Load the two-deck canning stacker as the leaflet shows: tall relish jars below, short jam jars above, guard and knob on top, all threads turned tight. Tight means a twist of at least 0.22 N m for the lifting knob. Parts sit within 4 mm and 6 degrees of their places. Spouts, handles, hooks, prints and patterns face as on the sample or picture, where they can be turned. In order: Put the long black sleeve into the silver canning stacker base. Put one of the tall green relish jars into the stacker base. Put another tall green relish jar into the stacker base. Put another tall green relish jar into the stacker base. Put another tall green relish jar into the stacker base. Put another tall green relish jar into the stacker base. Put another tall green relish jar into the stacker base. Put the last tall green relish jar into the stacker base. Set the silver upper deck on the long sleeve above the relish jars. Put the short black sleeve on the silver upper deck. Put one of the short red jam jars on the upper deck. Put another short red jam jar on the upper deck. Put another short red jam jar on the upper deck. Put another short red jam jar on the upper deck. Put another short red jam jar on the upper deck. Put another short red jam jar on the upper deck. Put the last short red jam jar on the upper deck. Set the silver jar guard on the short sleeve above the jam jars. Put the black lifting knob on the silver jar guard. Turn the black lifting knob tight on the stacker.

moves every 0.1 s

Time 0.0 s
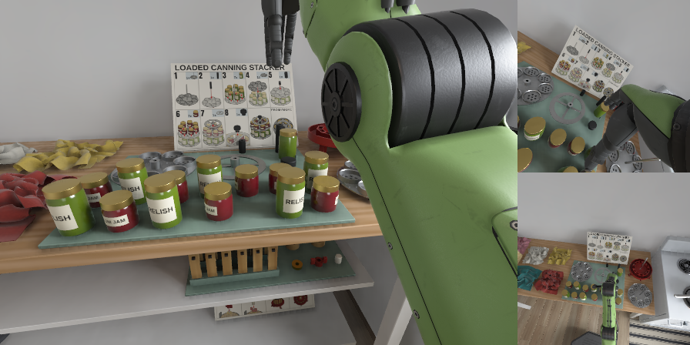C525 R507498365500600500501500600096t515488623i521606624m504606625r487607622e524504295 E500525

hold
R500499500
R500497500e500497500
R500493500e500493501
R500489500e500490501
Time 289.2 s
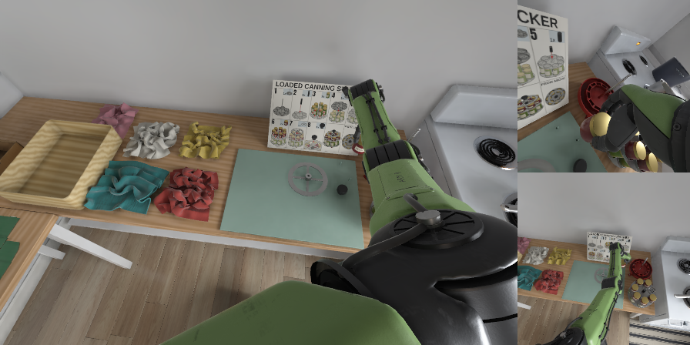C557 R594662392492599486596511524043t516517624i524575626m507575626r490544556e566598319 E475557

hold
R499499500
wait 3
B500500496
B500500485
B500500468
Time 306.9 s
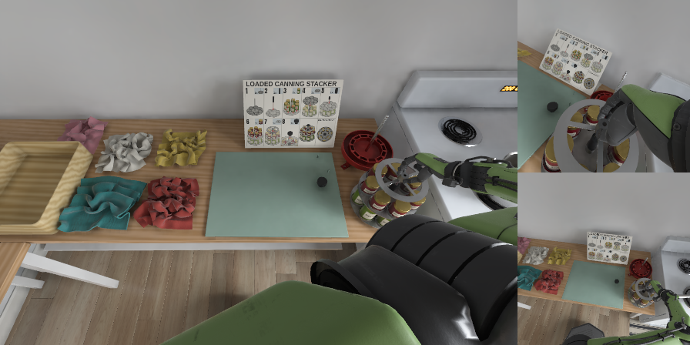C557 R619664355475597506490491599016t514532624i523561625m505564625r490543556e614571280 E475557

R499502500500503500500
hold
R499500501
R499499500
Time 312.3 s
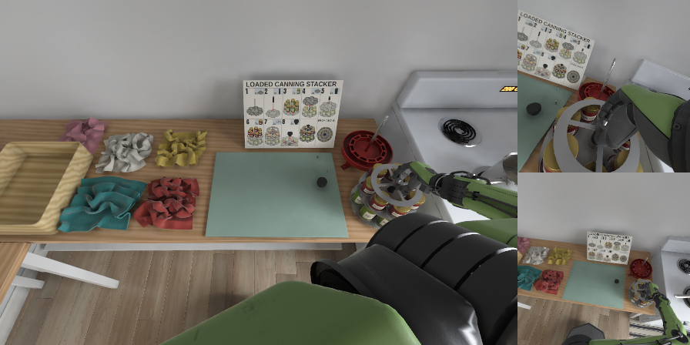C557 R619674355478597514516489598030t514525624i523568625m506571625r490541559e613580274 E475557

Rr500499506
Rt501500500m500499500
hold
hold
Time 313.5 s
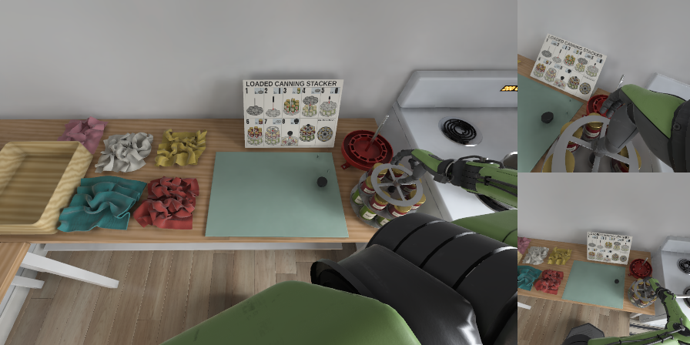C557 R615664360470594514500486599053t515513624i524580625m506581625r490540566e614574279 E475557

R481503523506515507500
R480507524506517506500
R479510524505518504500
R476513525505517501500
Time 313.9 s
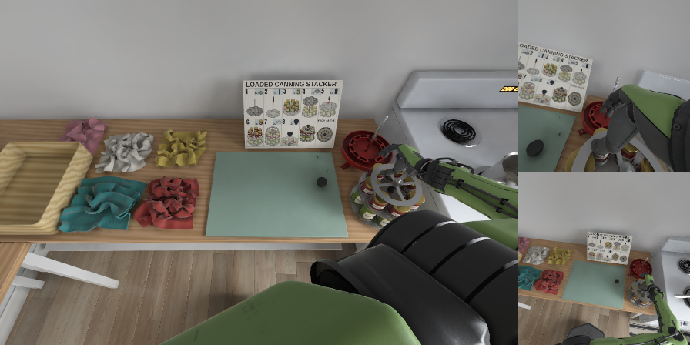C557 R607667371468590529525479594054t515512624i524581625m506581625r490540566e611584277 E475557

R473518522504516496500
R471524518501515492500
R470528510497511488500
R470530504494506486500
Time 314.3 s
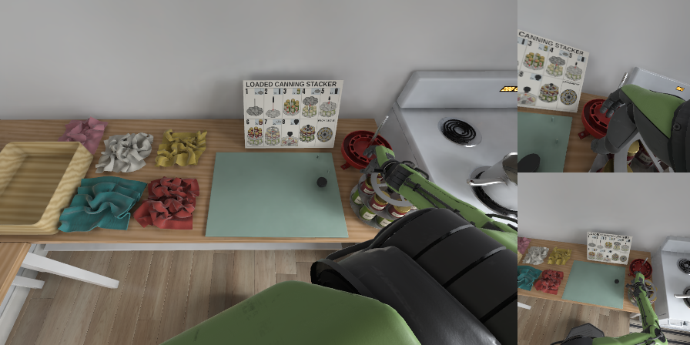C557 R596678377485593533539475589054t515512624i524581625m506581625r490540566e601600276 E475557

R469528500491501485500
R466525498490497485500
R463521498490493486500
R461519500490491487500
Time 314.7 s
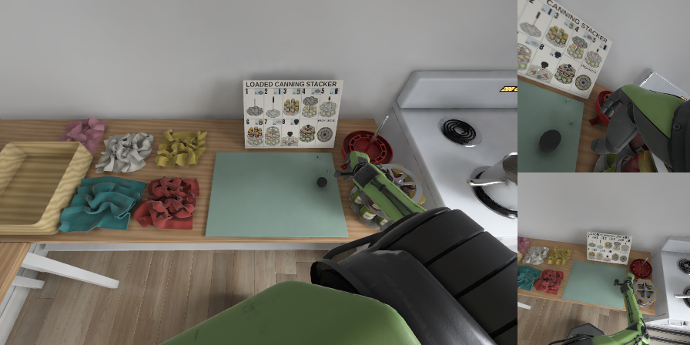C557 R582688376503598519529481594054t515512624i524581625m506581625r490540566e588613277 E475557

R461517501491489489500
R462515502492488491500
R469514502494489493500
R476514503496491495500
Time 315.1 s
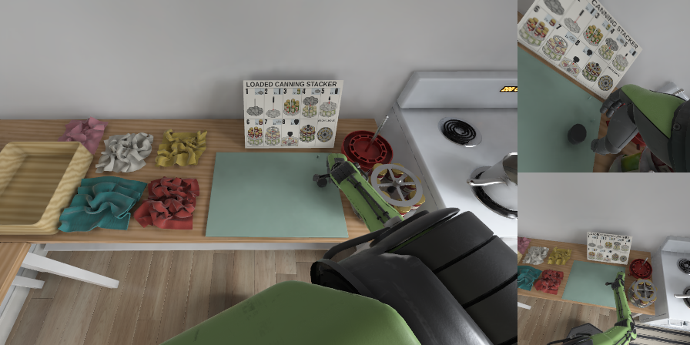C557 R569694377513599510512488599054t515512624i524581625m506581625r490540566e576620281 E475557

R485513502498494497500
R491509501499496499500
R496505500
hold
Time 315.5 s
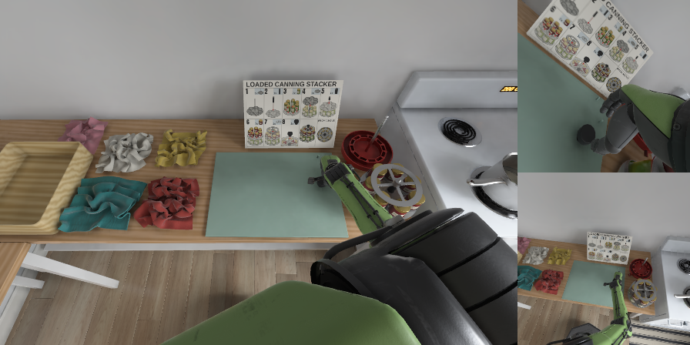C557 R565697377514599509507490599054t515512624i524581625m506581625r490540566e571622282 E475557

R500500500500500500500
hold
R500501500
R501506500500499500500
R501512499500498500500
R501520499500497500500
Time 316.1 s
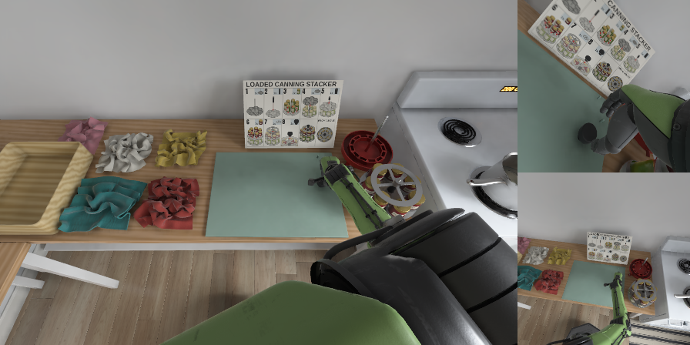C557 R566700377514598510506490599054t515512624i524581625m506581625r490540566e569623283 E475557

R500524500500497500500
R500523500500497500500
R500517500
R500511500500499500500
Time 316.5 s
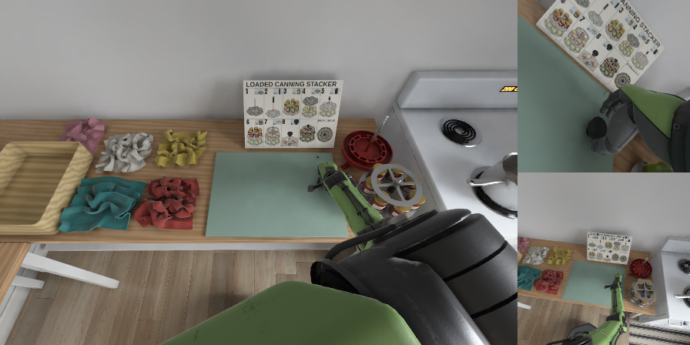C557 R566709377514598510502490599054t515512624i524581625m506581625r490540566e564623287 E475557

R500508500
hold
hold
hold
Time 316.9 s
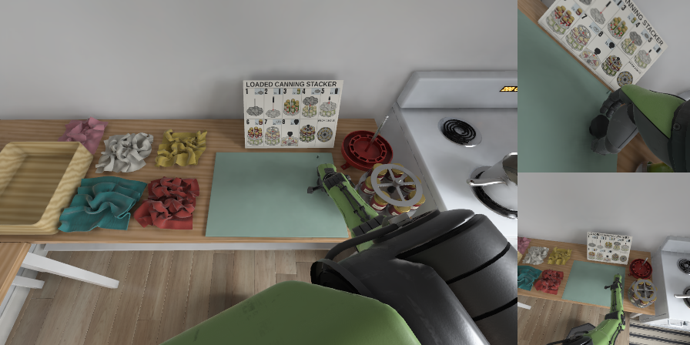C557 R566711377514599510501490599054t515512624i524581625m506581625r490540566e562623288 E475557

Rt500506500i500495500m500495500
hold
Ri500495500m500495500
Rt500504500i500495500m500495500
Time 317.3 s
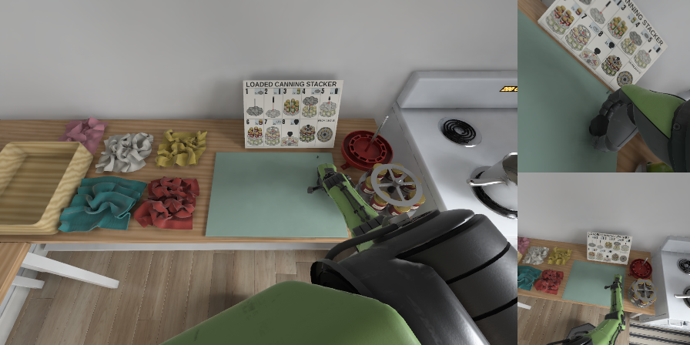C557 R566711377514599510501490599043t515518624i524575625m506576625r490540566e562623289 E475557

Rt500503500i500495500m500495500
Rt500503500i500495500m500495500
Rt500503500i500495500m500495500
Rt500499500i500499500m500499500
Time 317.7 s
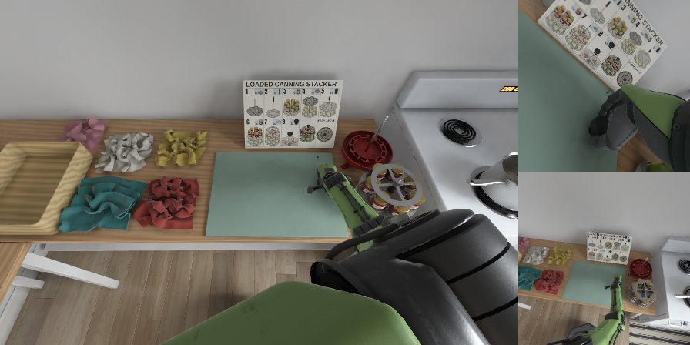C557 R566711377514599510501490599037t515519624i524571626m506571626r490540566e562623289 E475557

Rt500507499i499498499m500498499r500500499
Rt501514498i499495499m500496498r500500497
Rt501519496i499492498m500493497
Rt501517497r500500497
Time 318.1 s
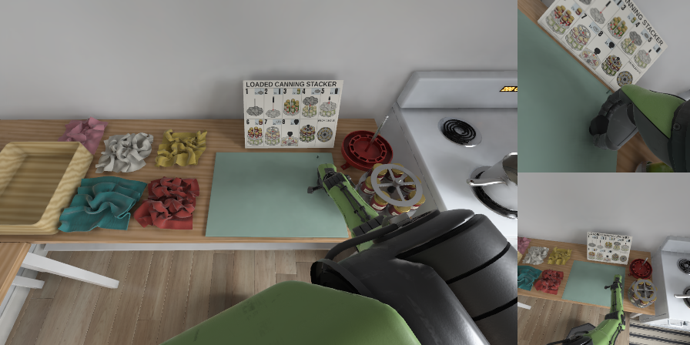C557 R566711377514599510502490599035t515521624i524571625m506571625r490540563e562623288 E475557

Rt501517496i499490498m500491498r500500497
hold
Rt502517496r500500497
Rr500501497
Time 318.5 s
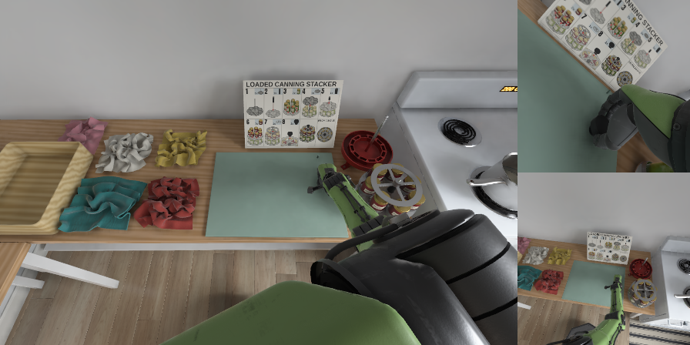C557 R566711377514599510502490599034t515521624i524570625m506570625r490540560e563623288 E475557

hold
R500497500r500501497
R500492500
R501482500500502500500
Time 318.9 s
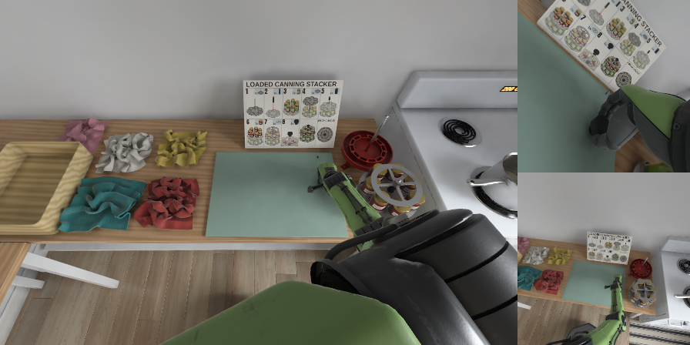C557 R566709377514598510502490599034t515521624i524570625m506570625r490542557e564623287 E475557

R501471501500504500500r500501499
R504460504499508500500
R509453509499513500500
R513451511499517501500
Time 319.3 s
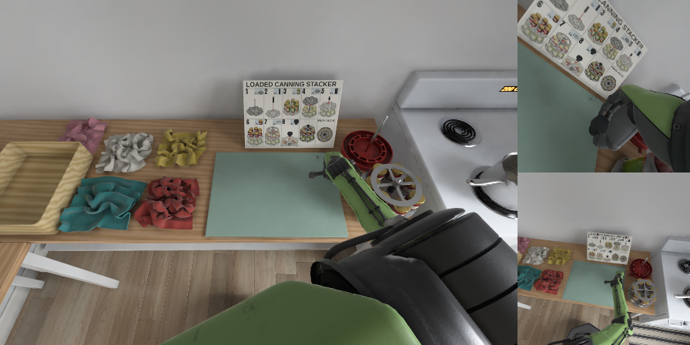C557 R568692380515599507516491598034t515521624i524570625m506570625r490542556e571621284 E475557

R515454510499519501500
R516456507499520500500
R516457505499520500500
R515460502500519499500
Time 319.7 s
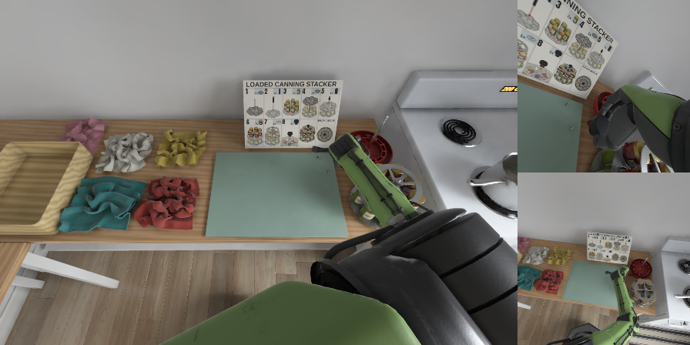C557 R575674382516599502543492590034t515521624i524570625m506570625r490542556e577616288 E475557

R514463499500518499500
R512467497501516499500
R510473497501514499500
R507481497500510499500
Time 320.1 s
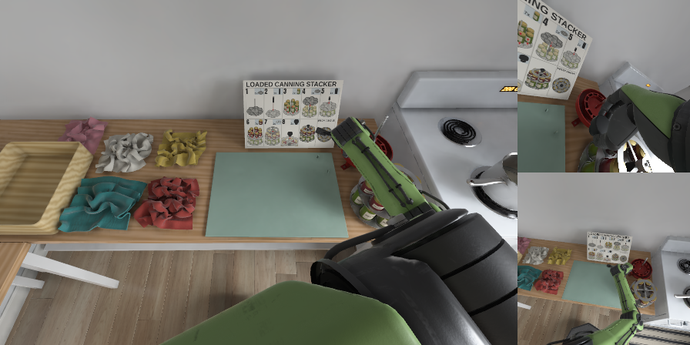C557 R580661381517599500561490578034t515521624i524570625m506570625r490542556e581612291 E475557

R504487498500507499500
R502492498
hold
hold
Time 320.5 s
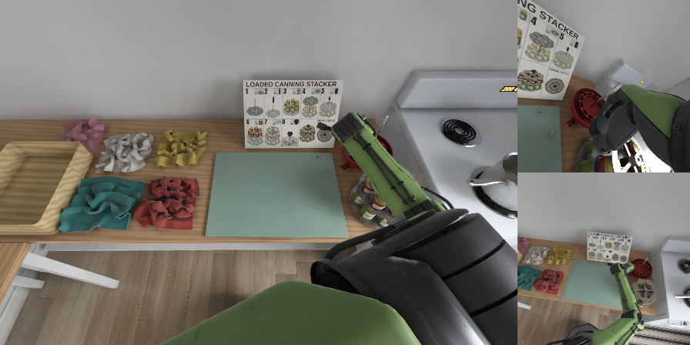C557 R580659380517598499564490576034t515521624i524570625m506570625r490542556e582611292 E475557

R500500500
hold
B500500495
B500500482
R500500500500501500500 B500500463
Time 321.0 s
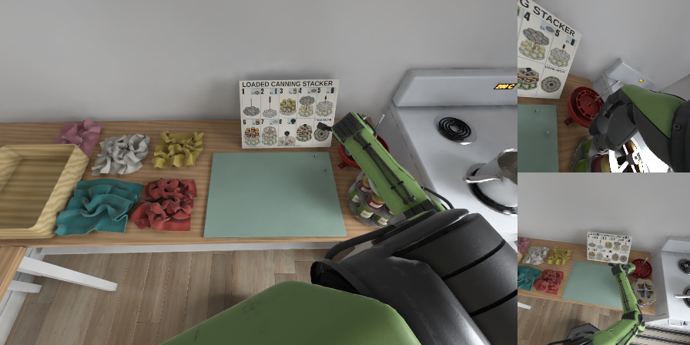C557 R581659380517598499564490576034t515521624i524570625m506570625r490542556e582611292 E475557

R502500499 B500500446
B500500437
B500500436
B500500443
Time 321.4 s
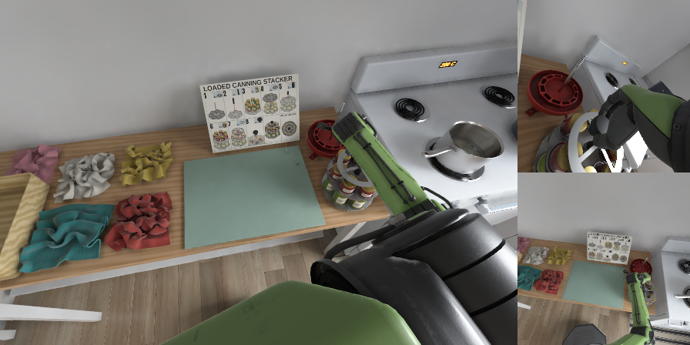C557 R581659380517599499565490575034t515521624i524570625m506570625r490542556e580611294 E475557

B500500455
B500500474
hold
R498499501
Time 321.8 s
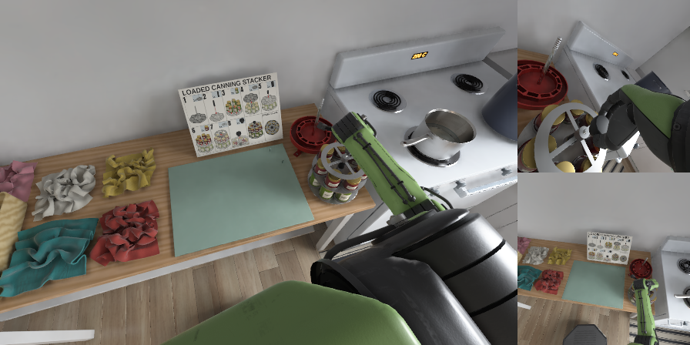C557 R581659380517599499565490575034t515521624i524570625m506570625r490542556e582611292 E475557

hold
hold
hold
hold
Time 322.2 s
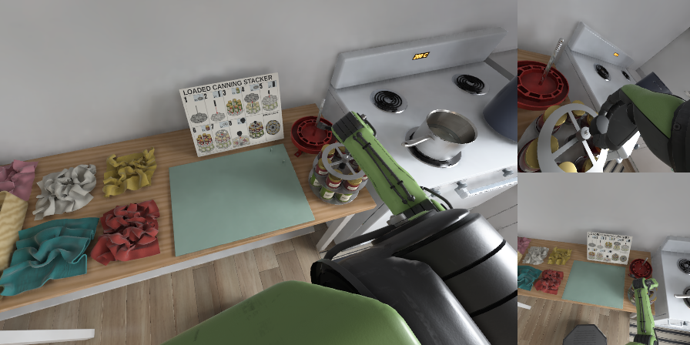C557 R581659381517599499565490575034t515521624i524570625m506570625r490542556e582611292 E475557

hold
hold
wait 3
R499501500500497500500
R499503500500495499500
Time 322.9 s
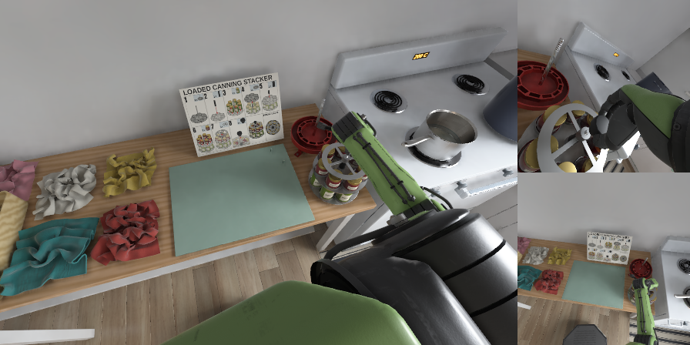C557 R581659381517599499565490575034t515521624i524570625m506570625r490542556e582611292 E475557

R498505500500492498500
R498506500500491498500
R498506500501492499500
R499505501501493499500
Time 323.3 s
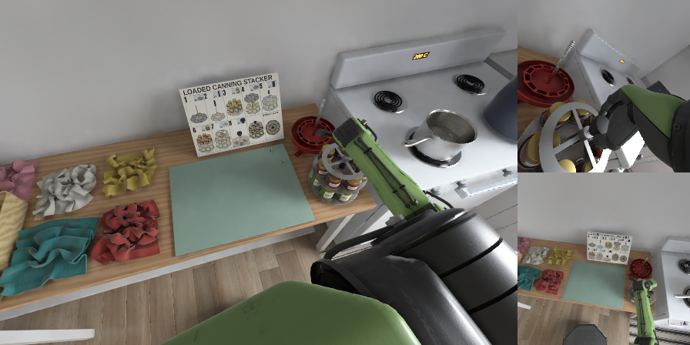C557 R580661381519598501555488583034t515521624i524570625m506570625r490542556e583612290 E475557

R499505501500495499500
R499505500500496499500
R499505500500497500500
R500505499
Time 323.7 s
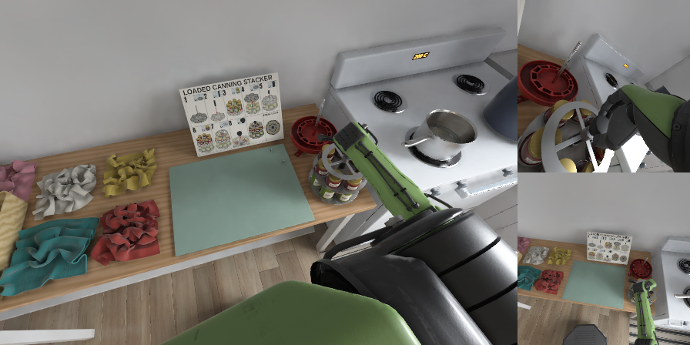C557 R580663381520598503549487586034t515521624i524570625m506570625r490542556e584612288 E475557

hold
hold
hold
R500500501495510502500
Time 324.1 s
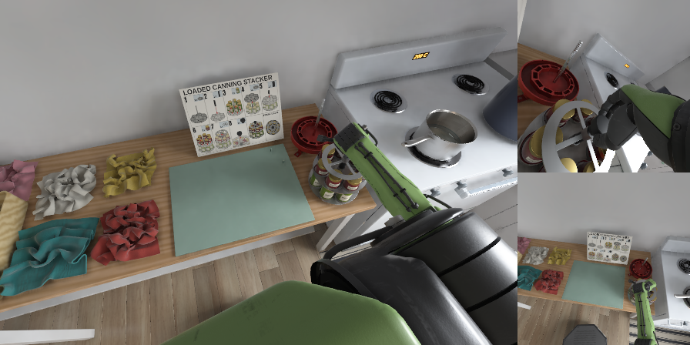C557 R580664381520598502550488586034t515522624i524571625m507571626r490542556e583612288 E475557

R501499502492521504500
R501499501497531508500
R502499499505537511500
R502499497509542512500
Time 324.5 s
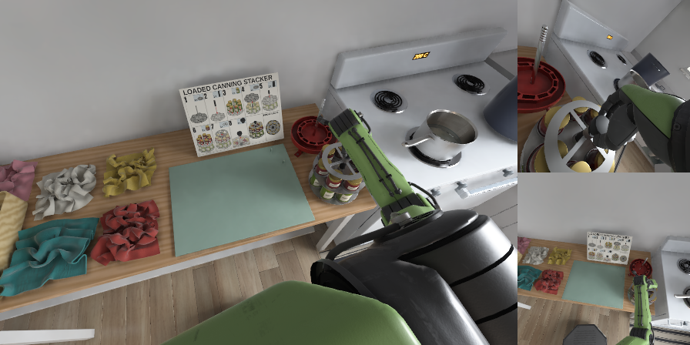C557 R580664381506600496583498556034t515522624i524570625m507570625r490542556e576613296 E475557

R502500496510546511500
R501500497507550509500
R500500498504551508500
R499500499500550506500
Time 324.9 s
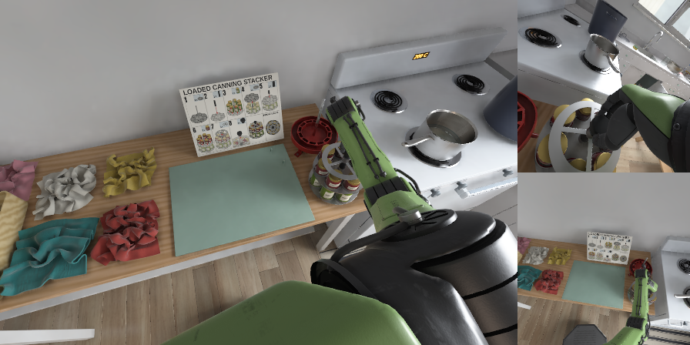C557 R581664381494600506599506489034t516521624i524570625m507569625r490542556e568611305 E475557

R499500500498548504500
R498500500497545503500
R498500500498540501500
R497500500500534500500
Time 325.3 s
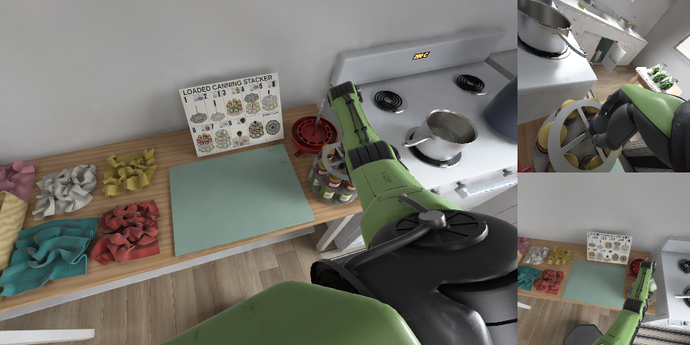C557 R580664380495600506574508433034t516520624i524569625m507569625r490542556e557601320 E475557

R498500500502527499500t501514497i499494499m499495499r500501500
R498500500502516499500t500505500i500498500m500498500r500501500
R498500501502505500500t500499500i500501500m500501500r500499500
R499500502500489501500t499498500i500502500m500503500r500499500
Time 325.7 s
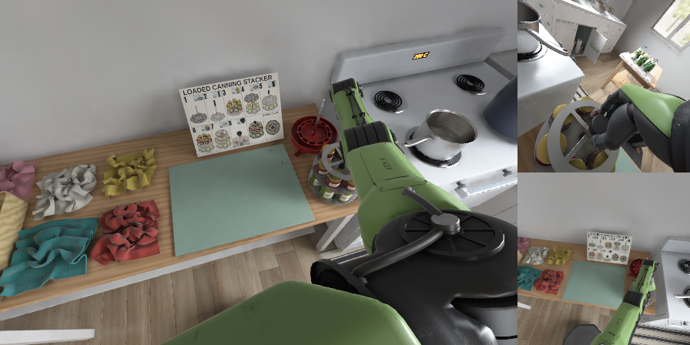C557 R580664380498600508561508421037t517519625i525571625m506570625r490542556e554593327 E475557

R501500502499474502500t499497500i500503500m500504500
R502501502500463501500t499496500i500503500m500504500
R501501501502458500500t499495500i499507500m500507500r500499504
R501500500502453498500i499506500m500506500r500499505
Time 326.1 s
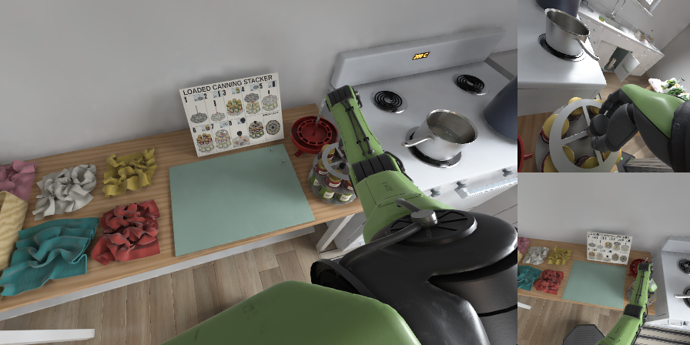C557 R580664381493600506592508462047t516515625i524577626m506576625r490541558e561605315 E475557

R500500500502447496500t499498500r500500507
R499499501499443494500r500499506
R497500501495443492500m500501500
R496500503491446490500t500501500r500499503
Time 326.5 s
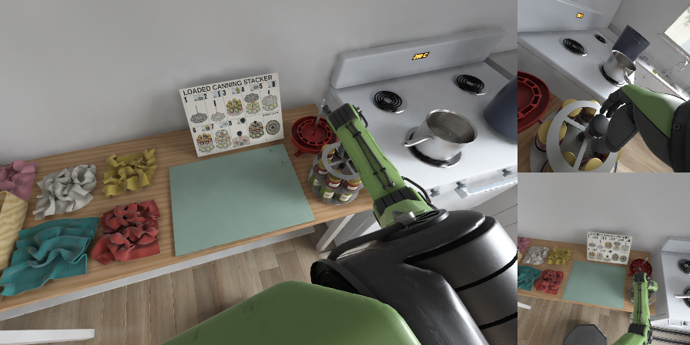C557 R580664381501600498592500540051t515513625i524579625m506579625r490540565e573612300 E475557

R496501503489450488500t500504500i500497500m500498500
R496501502489457487500t500506500i500495500m500495500
R497501501491466489500i500495500
R497500500495479493500t500505500i500495500m500495501
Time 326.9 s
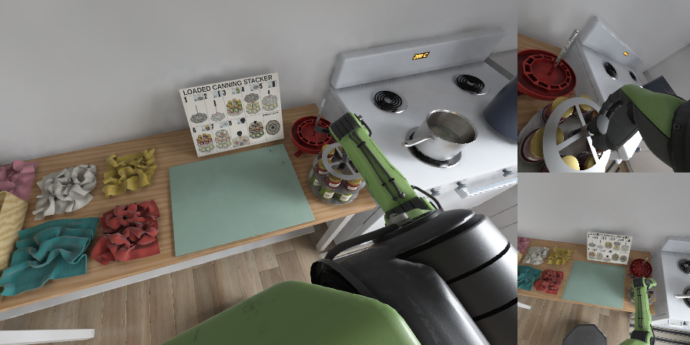C557 R580664381521597490556496583041t515519625i524575625m506575625r490540566e578613294 E475557

Rt500505500i500495500m500496501
R499501500t500505500i500498500m500495500
R500501500500502501500t500505500i500499500m500500499
R500500499502511504500t500504499i500497499m500498499
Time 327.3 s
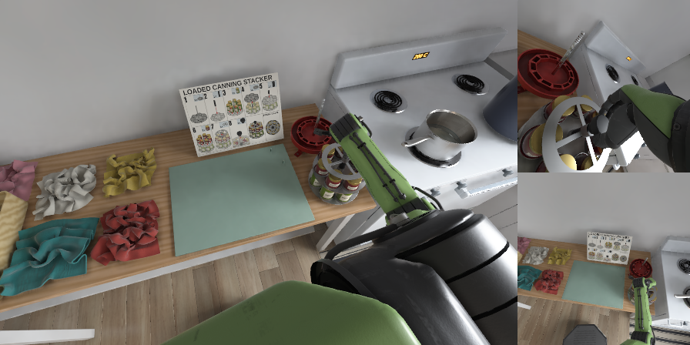C557 R580664381522597490555496584037t515522625i524574626m506573626r490540566e578613294 E475557

R501500499505522508500t501510498i499494499m500494499r500500498
R502500499509534511500t502515496i499490498m500490497r500500497
R503500498511542513500t502517496i498489498m500489497
R503500498511549512500r500500497
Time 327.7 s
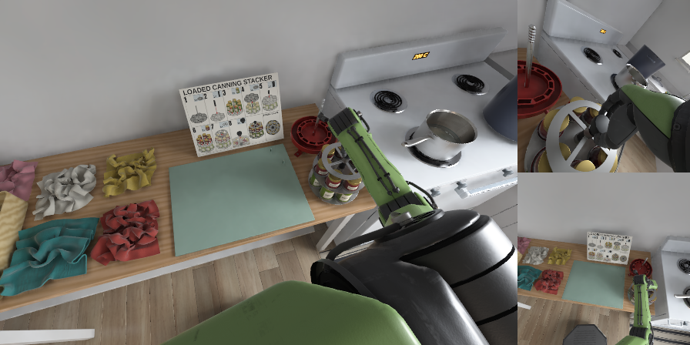C557 R580664381502600498589499547034t515523624i524572625m507572625r490540563e575613297 E475557

R502500498509554511500m499491498r500500497
R501500498505557508500i499491498
R500500499500557506500m500492498r500500497
R499500500498552504500
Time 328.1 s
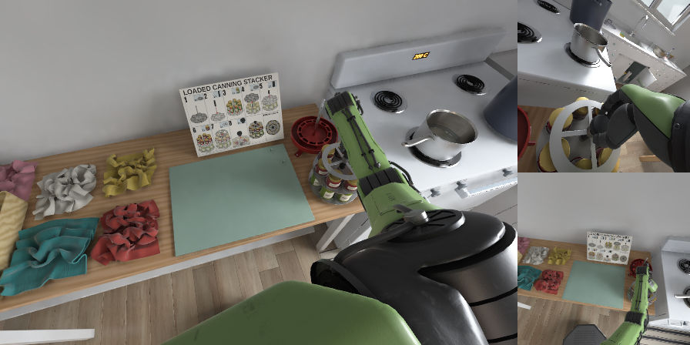C557 R580664381493600505595508469034t515522625i524571625m506571625r490540560e565609309 E475557

R499500500498546502500
R498500500499540501500t502519495m500493499r500501498
R498500500501535499500
R499500500502525498500t500509498i499496499m500497499r500500499
